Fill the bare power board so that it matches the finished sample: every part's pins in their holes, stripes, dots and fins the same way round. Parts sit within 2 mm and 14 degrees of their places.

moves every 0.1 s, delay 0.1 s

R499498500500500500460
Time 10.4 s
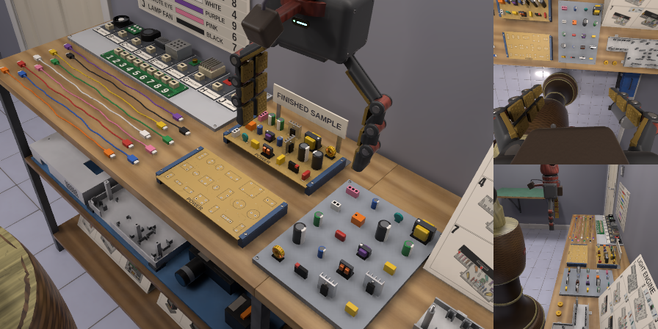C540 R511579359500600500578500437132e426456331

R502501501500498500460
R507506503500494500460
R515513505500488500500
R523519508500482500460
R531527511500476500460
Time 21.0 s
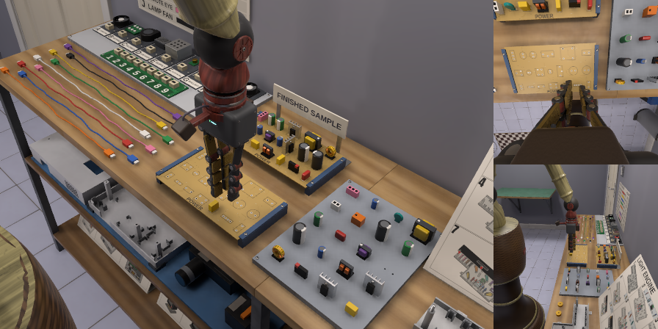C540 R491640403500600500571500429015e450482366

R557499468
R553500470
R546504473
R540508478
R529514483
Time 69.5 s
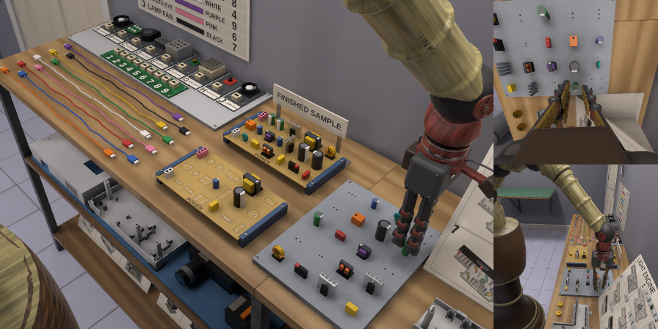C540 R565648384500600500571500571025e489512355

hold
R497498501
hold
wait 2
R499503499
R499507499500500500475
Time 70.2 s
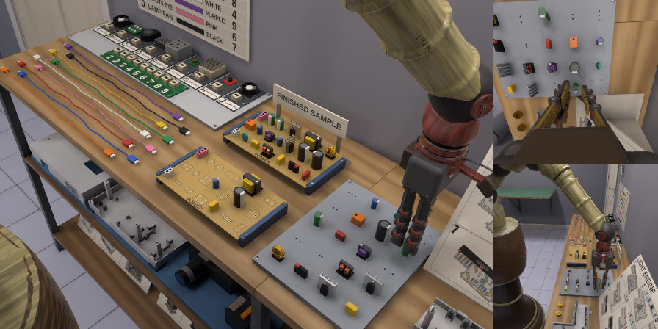C540 R565648385500600500571500571025e489512356

R498508499
R499504500
hold
hold
hold
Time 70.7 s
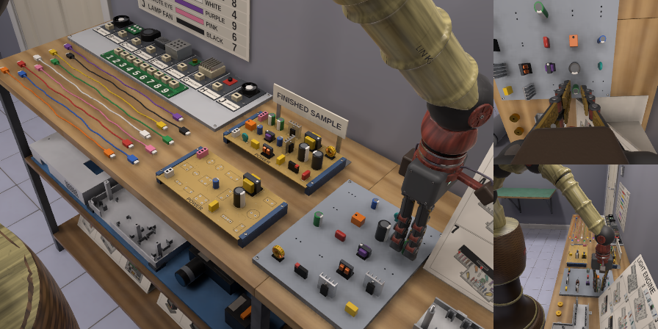C540 R565651384499600500571501571018e490514356

hold
hold
R499497500
R499491500
R497483500500501499500
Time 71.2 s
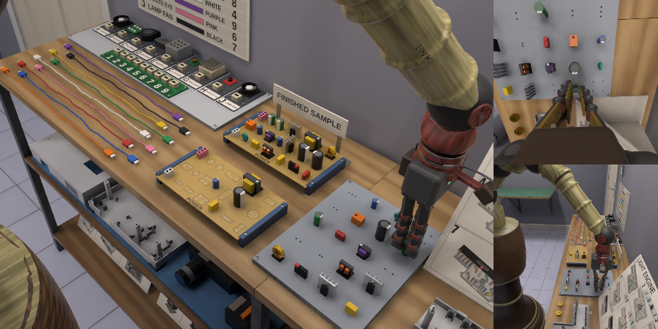C540 R565651384499600500571501571014e490514356

R492473504500507499500
R484468509500514500500
R473467517500520500500
R461473525500522501500
R451481532500524501500
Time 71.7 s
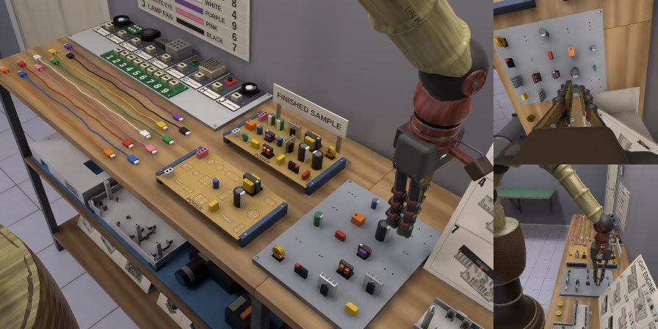C540 R560640388501600500582499558014e483504356

R447487535500525501500
R444493535500526501500
R444496535500526501500
R444499535500526501500
R445499535500525501500
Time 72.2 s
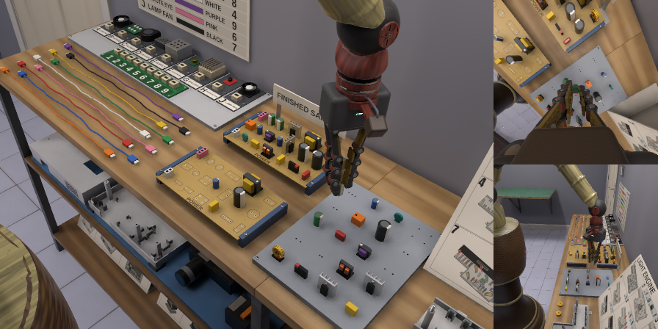C540 R534634405501600500598499517014e468493365

R445498535500525501500
R445498535501525501500
R445498536501526500500
R445499535501526501500
R447500534500525501500
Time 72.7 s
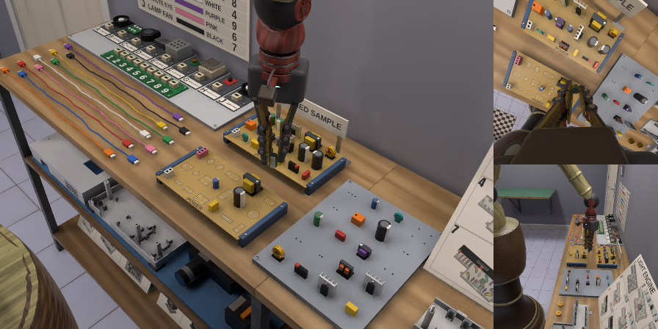C540 R506634424501600500596499473014e454488374

R451502531500523501500
R457506527501520501500
R464510522501518501500
R474515515501515501500
R484518510501513500500
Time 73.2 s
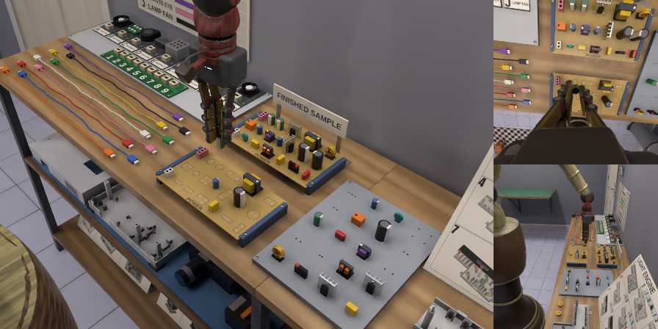C540 R483637439500600500579499438014e443488383

R493516504501508500500
R498511501
R500505499
hold
hold
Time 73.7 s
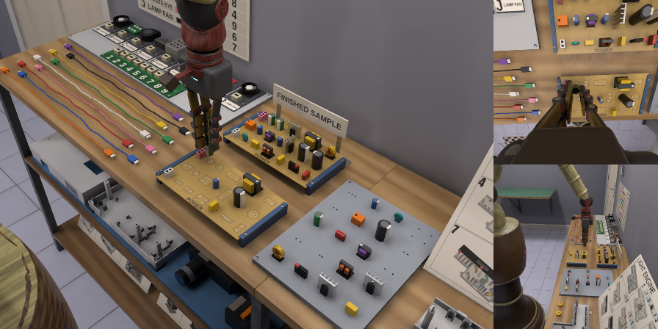C540 R479644443500600500571500429014e442493388

hold
hold
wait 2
R502498498
hold
hold
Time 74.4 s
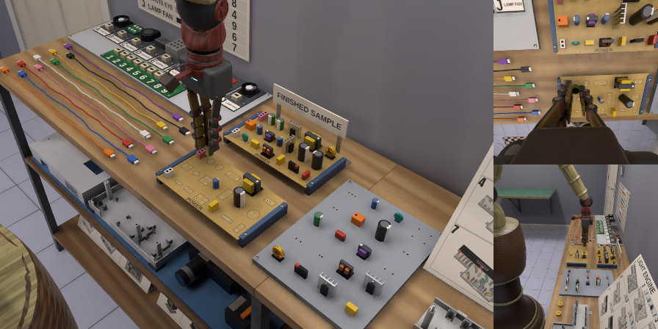C540 R479644443500600500571500429014e443493388

hold
Re505502507
R500500498
R501503498
R500505498
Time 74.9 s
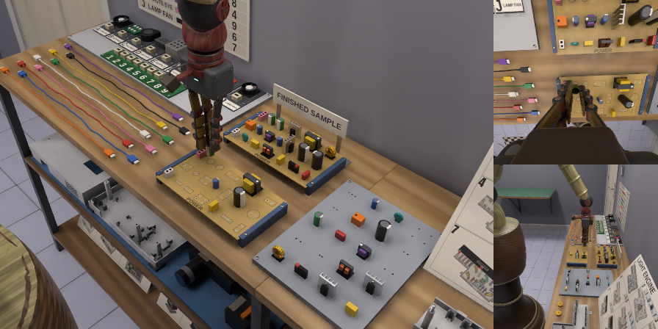C540 R479644442500600500571500429014e443492388

R500505499
R500503499
R500503499
R500502499
R500503499
